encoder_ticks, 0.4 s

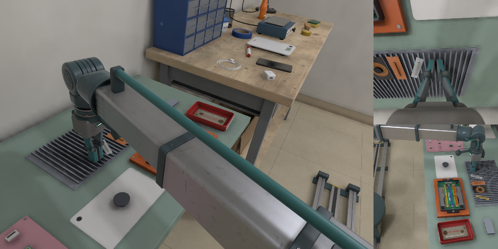R joints 15 93 173 173 0 -92 -15, 829 -203 23, 0 0 -100, -1 100 0, 5. Torso joints 527. Camera 403 129 509, 37 -72 -58, -85 -51 10
2215,3101,173,173,2049,996,1878,5,527

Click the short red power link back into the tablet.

2226,3121,168,168,2049,976,1866,2,527
